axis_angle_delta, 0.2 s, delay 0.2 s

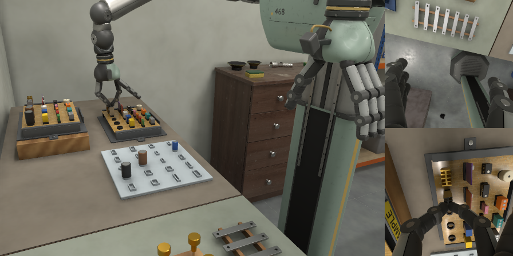R 483 -515 79, -6 1 -100, -99 15 6, 0, tips 0 -10 145, 23 102 129, 0 6 147, -23 103 129. L 399 312 273, 0 1 -100, 0 -100 -1, 126, tips 0 76 145, 23 -74 147, 0 -74 147, -23 -74 147. Base. Camera 860 598 433, -52 -77 -37, -84 55 3

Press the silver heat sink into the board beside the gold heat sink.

right position: 0.0 0.0 -1.6; thumb: 0.0 1.0 -0.5; index: 0.0 -0.5 0.4; middle: 0.0 -1.6 -0.8; ring: 0.0 -0.4 0.4
left position: -0.1 0.1 0.0
base: 0.0 0.0 0.0
